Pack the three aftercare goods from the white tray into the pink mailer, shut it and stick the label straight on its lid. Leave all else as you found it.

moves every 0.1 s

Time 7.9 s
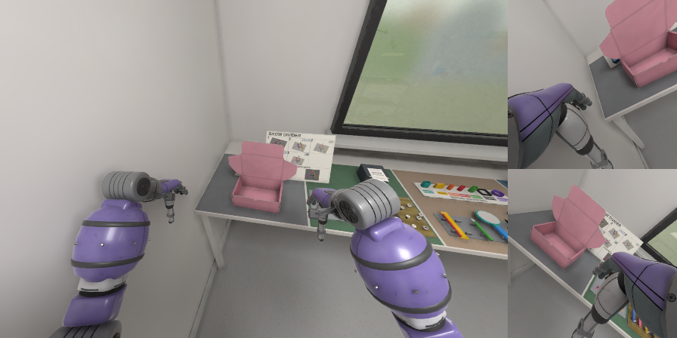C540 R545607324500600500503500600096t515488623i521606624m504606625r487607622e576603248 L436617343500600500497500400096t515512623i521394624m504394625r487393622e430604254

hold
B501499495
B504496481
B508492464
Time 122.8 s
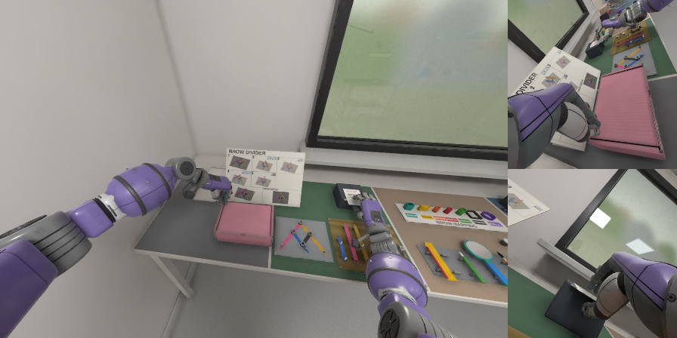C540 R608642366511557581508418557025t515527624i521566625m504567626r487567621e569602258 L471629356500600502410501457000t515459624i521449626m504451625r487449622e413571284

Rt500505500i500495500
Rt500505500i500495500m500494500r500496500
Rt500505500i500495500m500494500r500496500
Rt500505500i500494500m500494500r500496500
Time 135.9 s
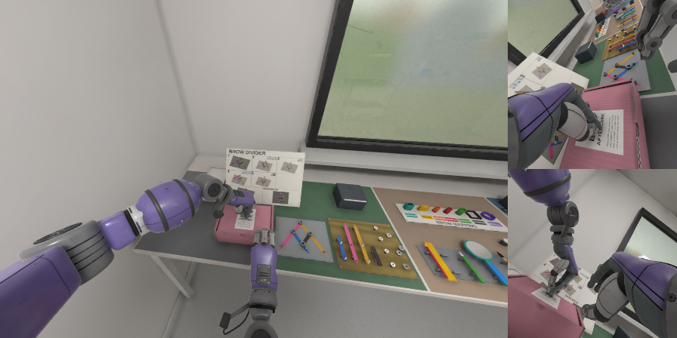C540 R505625315507556583505417556031t514524624i521570625m504570625r487570622e565611221 L492639348501600502410502457000t514456623i521450625m504451625r487449622e421578284

R500501501 Lt501500500i500501500
Lt502492497i499505498m500501499
Lt503483493i499509496m500504498
R500500500500499500500 Lt503481492i499511495m500505498
Lt504481492i498511495m501505498
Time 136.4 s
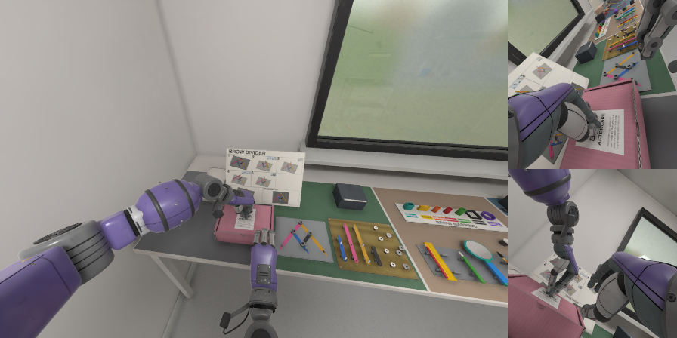C540 R505625315507556583505417556031t514524624i521570625m504570625r487570622e565611221 L492639348501600502410502456000t513455623i523451625m503451624r487449622e421578284

hold
hold
L499502499
L499499498
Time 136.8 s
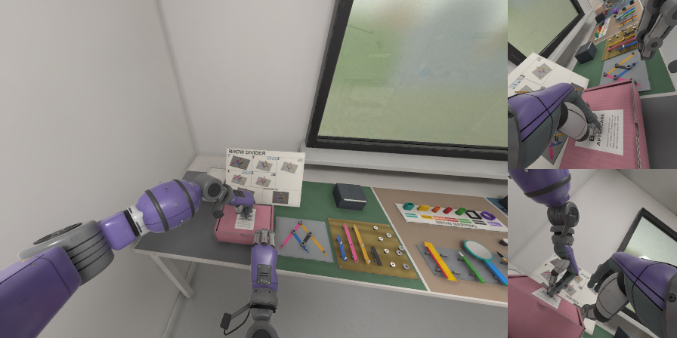C540 R505625315507556583505417556031t514524624i521570625m504570625r487570622e565611221 L492639347501600502410502457000t513455623i521450625m504450625r487449622e421578284

L498495493
L498493487i499512495
R500500500 L498496484t503491496i500507497m500503498
L498502484t502500500i501502500m499500500
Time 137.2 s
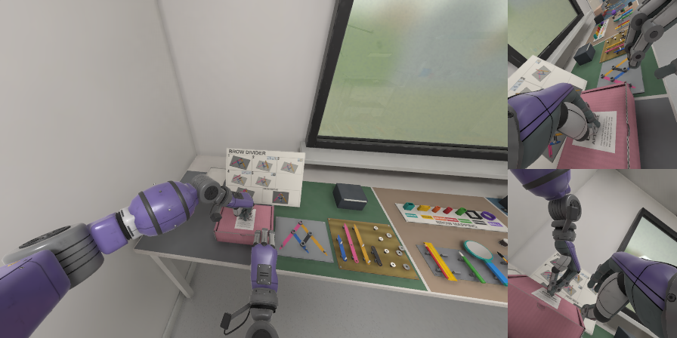C540 R505625315507556583505417556031t514524624i521570625m504570625r487570622e565611221 L491637343500600502410501457000t513455623i521449625m504450625r487449622e417577282

L499506489t501501500i501501500
L500508495
L500508498t501500499
L500505500
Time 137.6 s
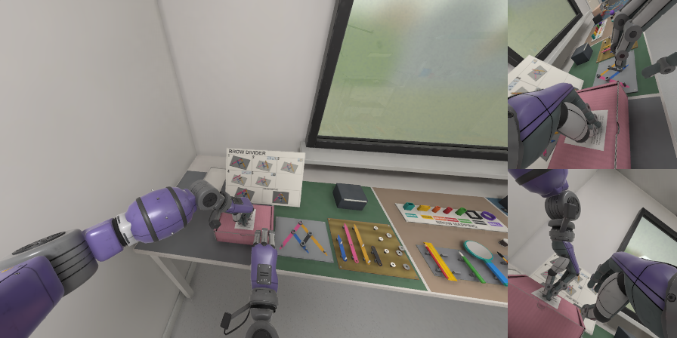C540 R505625315507556583505417556031t514524624i521570625m504570625r487570622e565611221 L491639340501600502410502457000t513457623i522450625m503451625r487449622e416579280

L500505499
hold
hold
R500499499i500501500r500501500 L499502499
R501497498t501497500i500503500m500503500r500503500 L499498499t501499500
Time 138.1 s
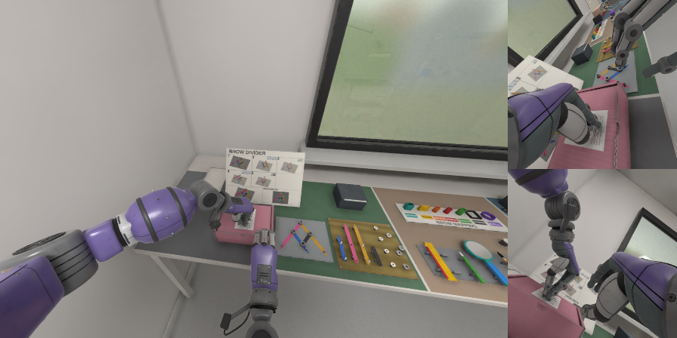C540 R505625315507556583505417556031t514524624i521570625m504570625r487571622e565611221 L491639340501600502410502457000t513458623i522451625m503451625r487449622e416579280

R503495496t501496500i500504500m500504500r500504500 L497489500
R504493495t500497500i500502500m500503500r500502500 L496479501
R504491493t500494500i500505500m500505500r500505500 L492469501t501502500i500495501m500497500r500497500
R504491493t500497500i500502500m500502500r500502500 L489465501t501503500i501494501
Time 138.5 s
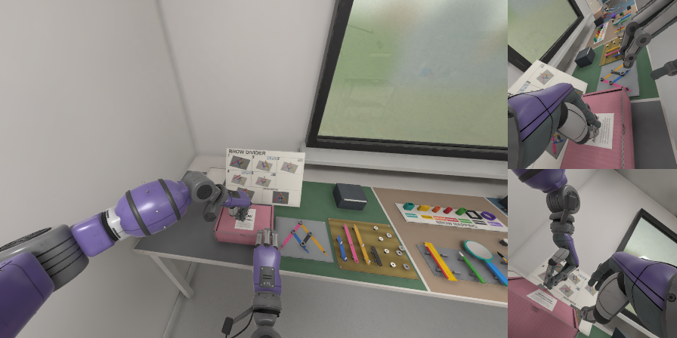C540 R507622312507556583505417556042t515518624i521575625m504575625r487576622e567610219 L488629340500600502410501457000t513459623i522450626m503449625r487448622e412575280

R505491493t500493500i500507500m500507500r500507500 L488464502t501510501i501488502m500490501r500492499
R505492493t500498500i500502500m500502500r500502500 L488468501t501505501i501492501m501496501r500496500
R504492493t500493500i500507500m500507500r500507500 L491476501t500508500i500488500m501492500r500492500e491486503
R503492494t500498500i500502500m500501500r500502500 L494483501t500509500i500486500m501490499r500490500
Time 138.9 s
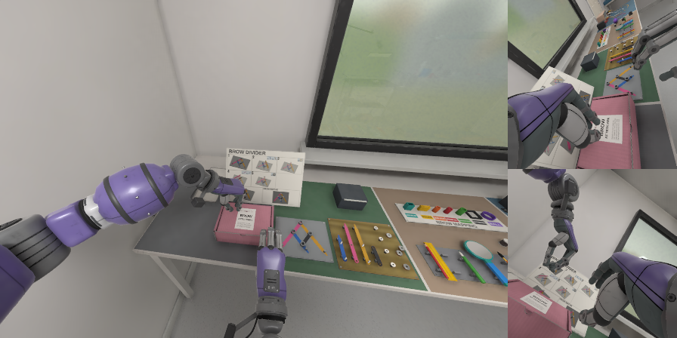C540 R509618309507556583505417556050t515514624i521579625m504580625r487580622e570609216 L484617340500600502410501457009t514466624i522443627m504442626r487442622e407569281

R503494496t500494500i500506500m500506500r500506500 Lt501514501i499484499m500486500r500489500
R502497497 L499498500t501511501i500488499m500489500r500489500
hold
L500500500t500502500i500498499
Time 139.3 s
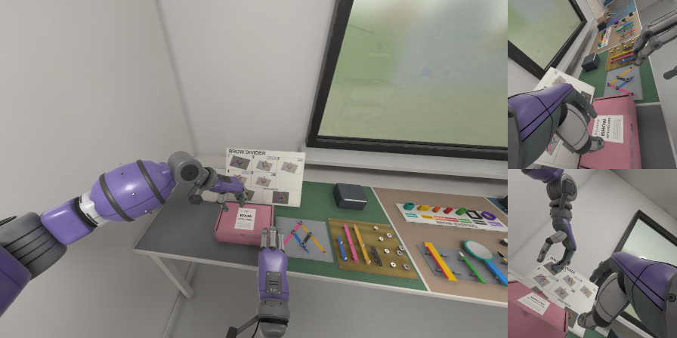C540 R510617308507556583505417556061t515509624i522585626m504585625r487586622e571609215 L483615340500600502410501457037t515480624i522427626m504428625r487428622e406568281

Lt501500500
Lt500499500i499500500r500499500
hold
hold
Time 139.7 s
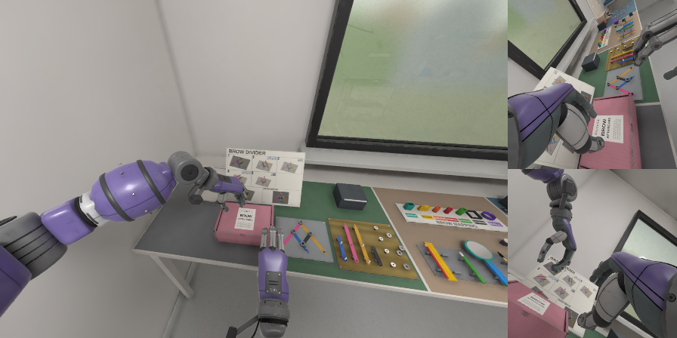C540 R510617308507556583505417556062t515509624i522585625m504585625r487586622e571609215 L484615340500600502410501457037t515479624i521427626m504428625r487427622e407568281

hold
hold
hold
hold
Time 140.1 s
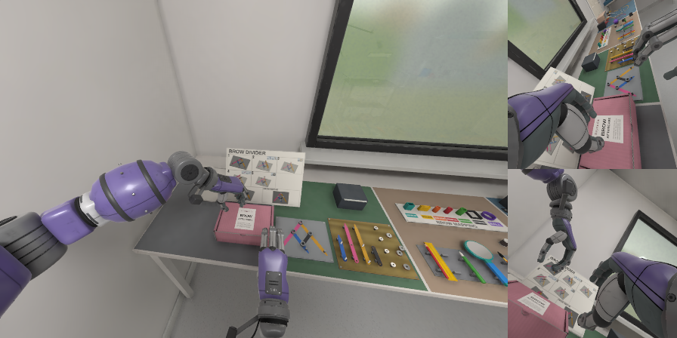C540 R510617308507556583505417556062t515509624i522585625m504585625r487586622e571609215 L484615340500600502410501457037t515479624i521427626m504428625r487427622e407568281

done
